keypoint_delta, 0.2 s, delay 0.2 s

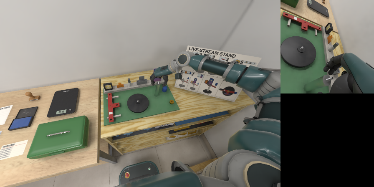R 115 498 449, 1 100 0, -95 1 30, 49, tips 15 14 124, 24 78 126, 6 78 125, -10 40 66, -21 39 60. Base. Head -13 53. Camera 632, 0 80 60, 100 0 0

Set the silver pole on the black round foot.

R500502500494499502505499498t500503500i500497500m500497500r500500500l500501500 B500500500 E500500
